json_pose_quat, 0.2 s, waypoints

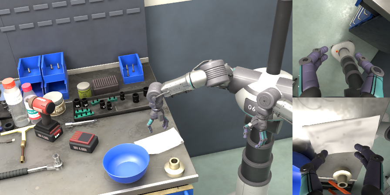R 316 -324 82, 0 0 -100, -84 55 0, 45, tips 0 -29 97, 8 27 97, -8 28 97. L 260 30 132, 22 -13 -97, -35 -94 5, 45, tips 0 29 96, 8 -27 97, -8 -28 97. Camera 1176 256 985, -66 -48 -58, -55 83 -7
{"right": {"position": [0.316, -0.324, 0.082], "rotation": [0.000, -0.476, 0.879, -0.001], "gripper": 0.045, "thumb": [0.000, -0.029, 0.097], "index": [0.008, 0.027, 0.097], "middle": [-0.008, 0.028, 0.097]}, "left": {"position": [0.260, 0.030, 0.132], "rotation": [0.046, 0.976, -0.173, 0.123], "gripper": 0.045, "thumb": [0.000, 0.029, 0.096], "index": [0.008, -0.027, 0.097], "middle": [-0.008, -0.028, 0.097]}}

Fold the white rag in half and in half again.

{"right": {"position": [0.316, -0.324, 0.079], "rotation": [0.000, -0.478, 0.879, -0.001], "index": [0.008, 0.028, 0.097]}, "left": {"middle": [-0.008, -0.029, 0.097]}}
